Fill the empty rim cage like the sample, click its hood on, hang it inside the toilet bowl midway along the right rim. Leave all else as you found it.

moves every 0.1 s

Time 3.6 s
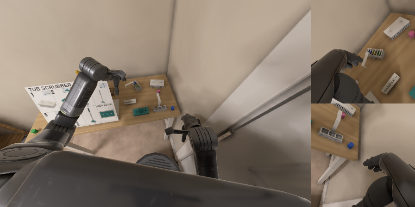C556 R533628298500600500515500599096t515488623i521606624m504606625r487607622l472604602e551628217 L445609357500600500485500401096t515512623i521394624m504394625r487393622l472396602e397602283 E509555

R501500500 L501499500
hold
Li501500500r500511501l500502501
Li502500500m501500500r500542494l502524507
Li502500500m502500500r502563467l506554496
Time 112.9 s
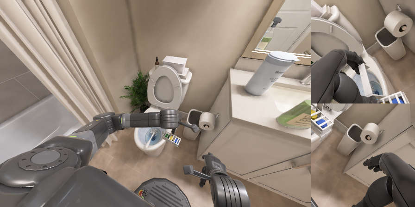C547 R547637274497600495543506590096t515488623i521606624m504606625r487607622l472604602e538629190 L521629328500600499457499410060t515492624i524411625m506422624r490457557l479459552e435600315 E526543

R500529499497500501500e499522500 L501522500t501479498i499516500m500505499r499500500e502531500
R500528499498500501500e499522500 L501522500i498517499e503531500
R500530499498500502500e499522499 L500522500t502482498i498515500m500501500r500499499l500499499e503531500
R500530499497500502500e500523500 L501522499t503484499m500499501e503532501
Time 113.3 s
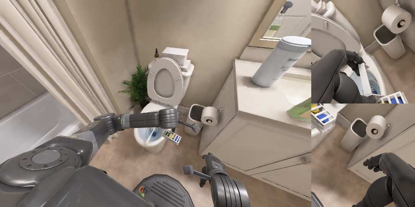C549 R545639269495599491542510590096t515488623i521606624m504606625r487607622l472604602e536627185 L519628323500600499457499410057t514490624i524410625m506426624r490457556l478458551e433602311 E526543

R500532498496500502500e500522500 L501522499t503486499i499514500m500498501e503532500
R499530499497500501500e500522500 L501521500t503488499i499514500m500498500e504531501
R499530498497500501500e499522500 L500520500t502489499i499513500m500498500e504531501
R499531498497500502500e499522500 L500521500t501490499e504532501
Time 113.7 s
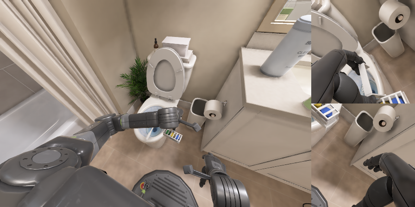C551 R542640263494599486542515589096t515488623i521606624m504606625r487607622l472604602e533625180 L517626318500600499457499410059t516491624i524410625m506424624r490457556l478458551e432603305 E526543

R500532498496500502500e499522500 L500521500m500499500e504533501
R499533497496500502500e500522499 L501522500t501488499i499514500e505533501
R499532497496500502500e500522499 L501521500t502486499i499514500m500501500e506533501
R499533497496500502500e500521499 L501521500t502484499i498515500e506534501
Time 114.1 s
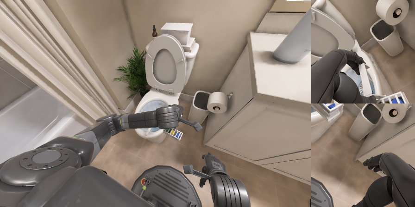C554 R538642256491598481541521589096t515488623i521606624m504606625r487607622l472604602e531622174 L514624312500600499458499409059t515491624i524411625m506424624r490457556l478458551e431605299 E526543

R499533497496500502500e499522499 L500521500e506535501
R498534496496500502500e499522499 L500520500i499514500e507536500
R498533496496500502500e499522499 L500519500i499513500e509536501
R498533496496500502500e499522500 L500518499e510537501
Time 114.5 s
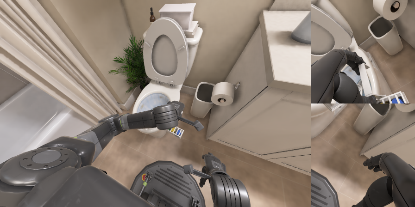C557 R534643248488596475540528587096t515488623i521606624m504606625r487607622l472604602e528618166 L510619305500600499458499409059t515491624i524411625m506424624r490457556l478458551e430606292 E526543

R499530496496500502500e499523501 L500516499e512537501
R499524496497500501500e499522503 L501512499t501486499e515535502
R499516497498500501500e499516502 L500507500500500500500e513527499
R499509498e499508501 L500502500501500500500e508516495
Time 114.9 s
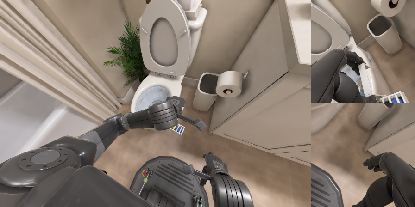C560 R531640240487595471539532586096t515488623i521606624m504606625r487607622l472604602e525615161 L507612299500600499459499409059t515491624i524411625m506424624r490457556l478458551e433609286 E526543

hold
L500500498
hold
R501500499499500500500
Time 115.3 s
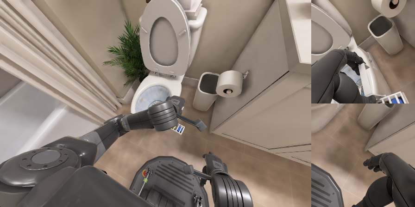C560 R531641241487595471539532587096t515488623i521606624m504606625r487607622l472604602e525615161 L507612299500600500459500409059t515491624i524411625m506424624r490457556l478458551e434610285 E526543

hold
R500500500 L500498502500502500500
L498493511499508500500
L497489521499514500500
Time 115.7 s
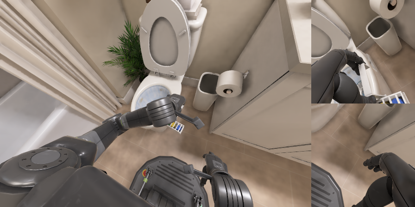C560 R531641241487595470539533586096t515488623i521606624m504606625r487607622l472604602e525616161 L506611302500600499453500412059t515491624i524411625m506424624r490457556l478458551e432609286 E526543

L495490528500518500500
L495493531500519500500
L495496532499519500500
L495498532499519500500
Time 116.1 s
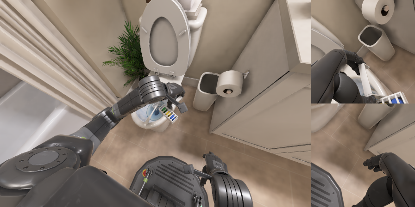C560 R531641241487595470539532586096t515488623i521606624m504606625r487607622l472604602e525616161 L504609314499600499431499427059t515491624i524411625m506424624r490457556l478458551e423603291 E526543

L495500532500519500500
L495502531500518499500
L495506530500518499500
L496510529500519500500
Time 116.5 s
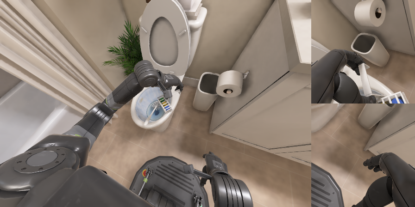C560 R531641241487595470539533586096t515488623i521606624m504606625r487607622l472604602e525616161 L502611327499600498415499448059t515491624i524411625m506424624r490457556l478458551e416597294 E526543

L496515526500519500500
L496519523500519500500
L497524518500519500500
L498527514500519500500
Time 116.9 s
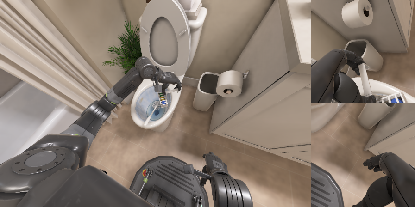C560 R531641240487595470539533586096t515488623i521606624m504606625r487607622l472604602e525616161 L501619336499600498404498472059t515491624i524411625m506424624r490457556l478458551e414595296 E526543

L499529510500518500500
L499531507500519501500
L500531504500519501500
L500531503500519500500
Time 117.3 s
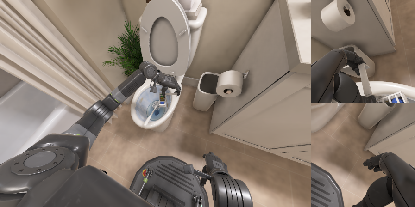C560 R531641240487595470539533586096t515488623i521606624m504606625r487607622l472604602e525615161 L501632339498600498400498498059t515491624i524411625m506424624r490457556l478458551e417596296 E526543

L500531501500519500500
L500531500501518500500
L500531499501516500500
L501527499500512500500
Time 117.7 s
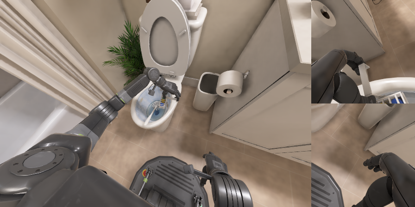C560 R531641240487595470539533586096t515488623i521606624m504606625r487607622l472604602e525615161 L500645339498600498402498521059t515491624i524411625m506424624r490457556l478458551e422597296 E526543

L500516499
hold
L500499500501500501500
L500498500
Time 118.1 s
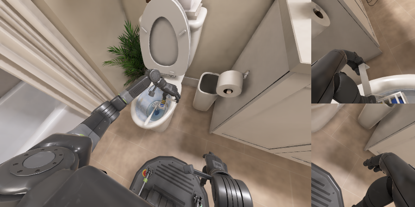C560 R531641240487595470539533586096t515488623i521606624m504606625r487607622l472604602e525615161 L500648339498600498403498524059t515491624i524411625m506424624r490457556l478458551e424598296 E526543

Lt503486499m499499500
L500498499m498491501
hold
Lt501486499m499491501
